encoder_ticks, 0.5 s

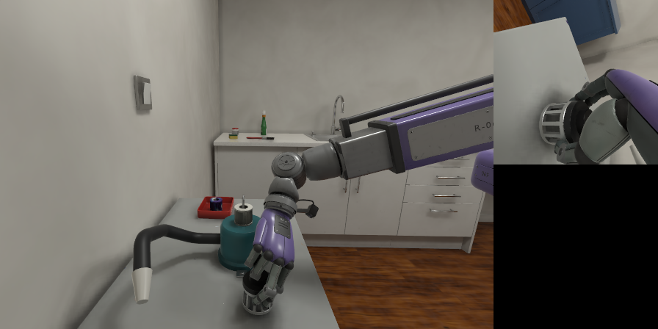R joints -7 72 68 48 -64 -131, 605 195 43, 44 16 -89, -33 94 0, 51, tips 15 13 122, 24 80 123, 6 80 123, -8 30 74, -17 31 65. Torso joints 699. Base. Camera 549 565 361, 21 -95 -23, -98 -22 1
1969,2865,68,2596,1320,556,51,15,13,122,24,80,123,6,80,123,-8,30,74,-17,31,65,699,0,0,2048

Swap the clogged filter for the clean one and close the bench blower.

1990,2972,43,2557,1271,670,36,16,31,119,23,70,122,6,69,121,-8,28,67,-16,30,60,699,0,0,2048
